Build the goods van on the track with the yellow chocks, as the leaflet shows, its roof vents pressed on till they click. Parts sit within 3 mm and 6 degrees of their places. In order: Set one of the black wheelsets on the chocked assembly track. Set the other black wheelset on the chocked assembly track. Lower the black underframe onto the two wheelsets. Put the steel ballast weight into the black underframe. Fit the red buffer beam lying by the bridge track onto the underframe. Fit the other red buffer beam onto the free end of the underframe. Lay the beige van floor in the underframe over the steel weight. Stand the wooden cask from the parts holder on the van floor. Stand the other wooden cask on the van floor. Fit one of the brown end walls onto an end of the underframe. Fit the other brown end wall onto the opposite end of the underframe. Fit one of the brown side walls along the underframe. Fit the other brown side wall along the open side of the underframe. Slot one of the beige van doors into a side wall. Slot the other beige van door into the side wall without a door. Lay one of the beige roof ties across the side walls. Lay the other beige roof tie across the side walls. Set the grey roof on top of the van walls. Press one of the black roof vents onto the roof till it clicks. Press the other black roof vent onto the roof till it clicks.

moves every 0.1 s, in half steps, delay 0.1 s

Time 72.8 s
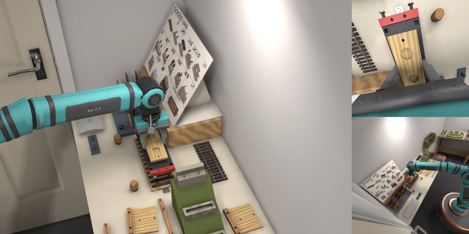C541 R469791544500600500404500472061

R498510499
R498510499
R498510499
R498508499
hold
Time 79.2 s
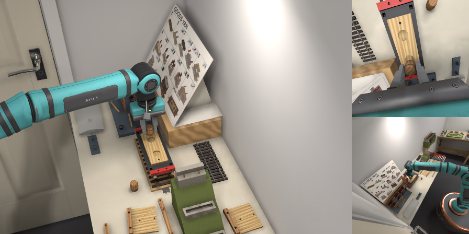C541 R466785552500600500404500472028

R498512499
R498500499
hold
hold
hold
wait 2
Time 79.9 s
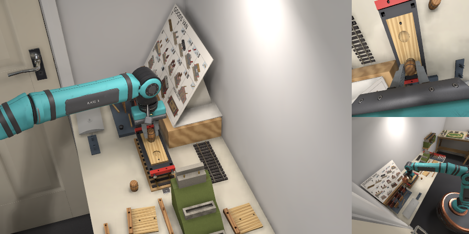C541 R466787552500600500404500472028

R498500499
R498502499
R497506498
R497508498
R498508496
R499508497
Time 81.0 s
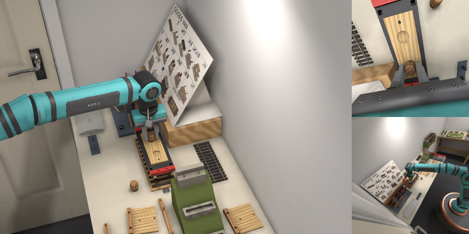C541 R466791552500600500404500472028

hold
R498498499500500500511
hold
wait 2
R498484499
R498464499
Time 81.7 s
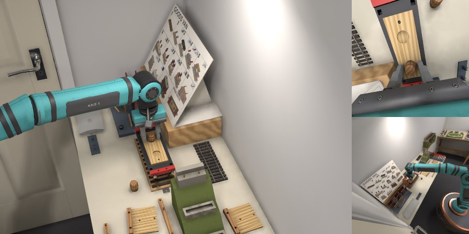C541 R466791552500600500404500472039

R494444487
R487436465
R474450433
R464478401
R455506378
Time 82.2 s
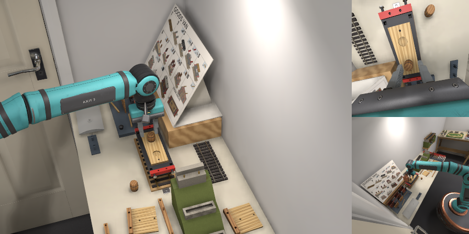C541 R464780545500600500404500472039

R451518369
R454530373500500500506
R457544382
R467560410
R478568445
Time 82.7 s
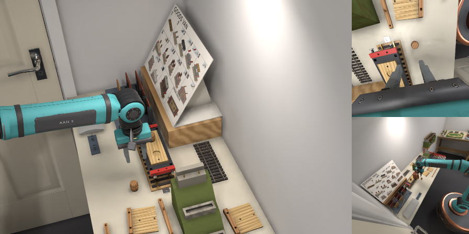C541 R454787516500600501404500472045

R489556476
R495532492
hold
hold
hold
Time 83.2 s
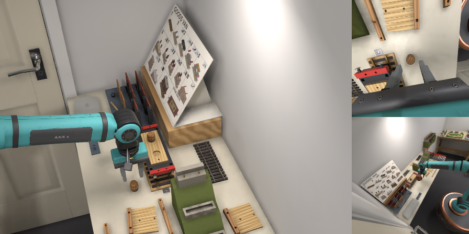C541 R452796511500600500404500472045

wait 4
R498516499
R498534499
R500548500
R499548502
R497544501
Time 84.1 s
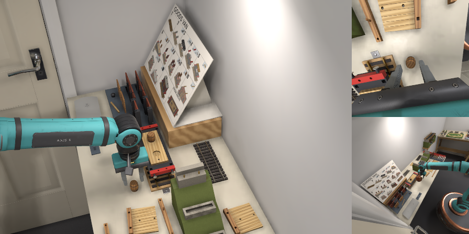C541 R452804511500600500404500472045

R497534501
R498520499
hold
hold
hold
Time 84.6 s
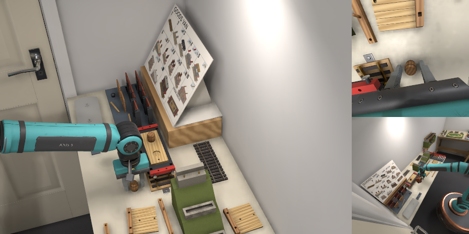C541 R452809511500600500404500472045

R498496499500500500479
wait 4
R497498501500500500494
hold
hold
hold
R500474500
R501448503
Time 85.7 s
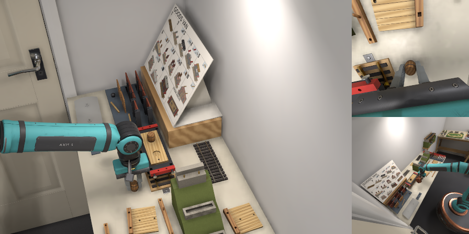C541 R452809511500600500404500472028

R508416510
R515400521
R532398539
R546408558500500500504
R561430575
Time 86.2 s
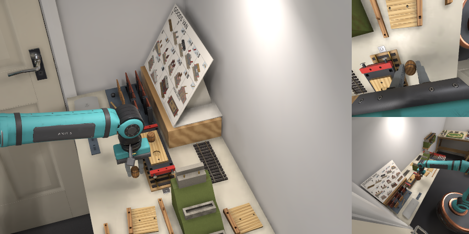C541 R456789516500600500404500472029

R567452584500500500504
R567478581
R557502570
R536522544
R513532520
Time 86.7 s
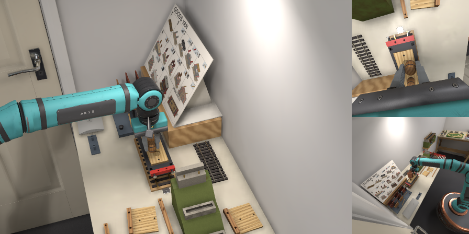C541 R471783533499600500404499472028

R500524504
hold
hold
hold
hold
hold
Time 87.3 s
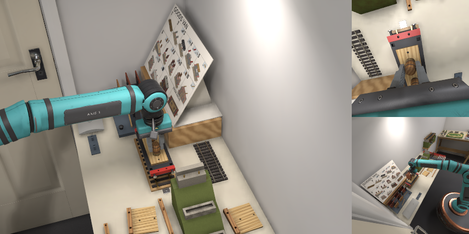C541 R471787535500600500404500472028

hold
R498500499
R498504499
R498506499
R498508499
R498508499
R498508499
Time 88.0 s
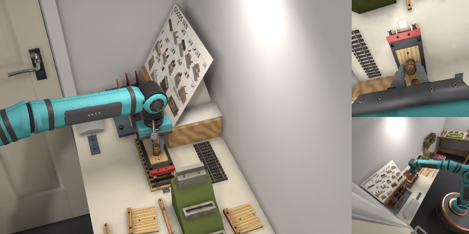C541 R471789535500600500404500472028

R500506500
R498506499
R498506499
hold
hold
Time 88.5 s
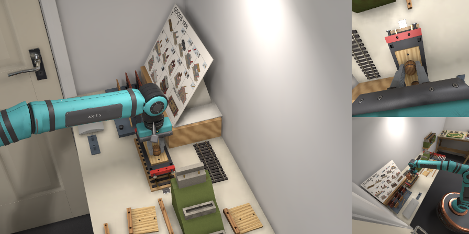C541 R472791535500600500404500472028

hold
R498498499500500500511
hold
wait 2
R497494501
R497476501
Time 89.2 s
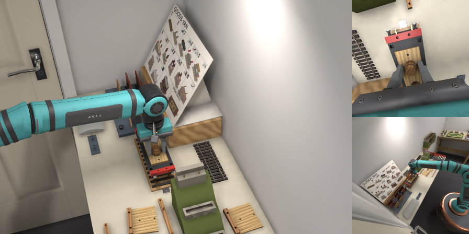C541 R472791535500600500404500472039

R498454503
R497436512
R494432532
R490446567
R484468599
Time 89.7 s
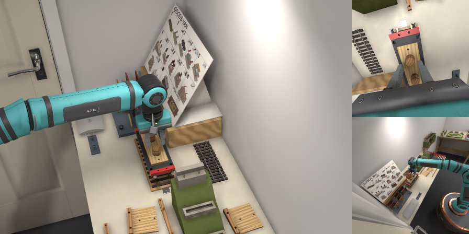C541 R471780538500600500404500472039

R480488623
R480494627500500500486
R480492627
R481492626
R478492626
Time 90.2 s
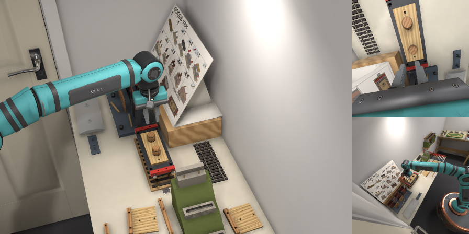C541 R467777566500600500404500472025

R479492625
R480494623
R481498614
R487514587
R491528551
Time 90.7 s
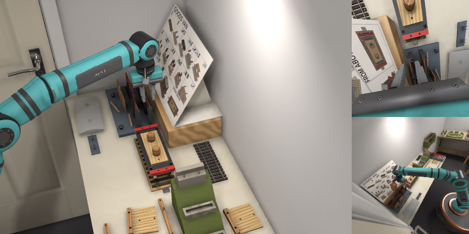C541 R463777594500600500404500472025

R495524518
R498512503
hold
hold
hold
hold
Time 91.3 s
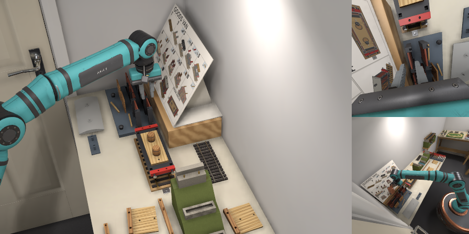C541 R462781599500600500404500472025

R500496496
hold
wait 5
R499512497
R498528496
R498542496500502500500
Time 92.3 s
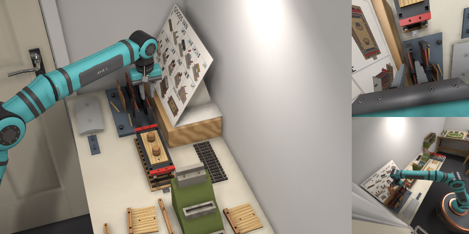C541 R462782599500600500404500472025

R498542496
R499538497
R499530497
R499516497
hold
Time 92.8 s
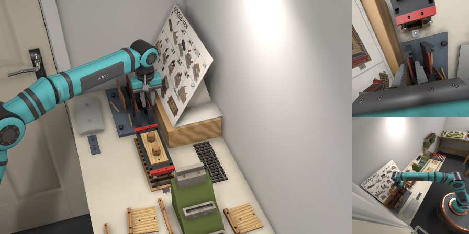C541 R462791598500600500404500473025

R499498497
R499498497500500500475
hold
hold
hold
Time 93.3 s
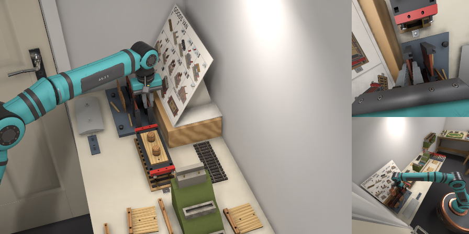C541 R462792598500600500404500473004

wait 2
R499472497
R499444497500498500500
R498408492500490500500
R499390483500480500500
R501382465500456500500
